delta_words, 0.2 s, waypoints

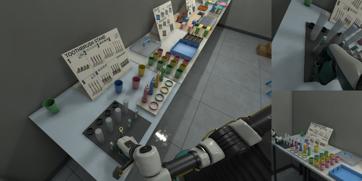R -20 647 159, -15 98 -9, -53 0 85, 9, tips 18 29 107, 18 63 108, 6 43 74, -9 40 66, -21 39 60. Base. Camera 643, 6 76 65, 100 -8 0

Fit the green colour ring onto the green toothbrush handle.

R down 1 tipaway 0 close 4t500502500i501495500m500500500r500500499l500500500 B500500500
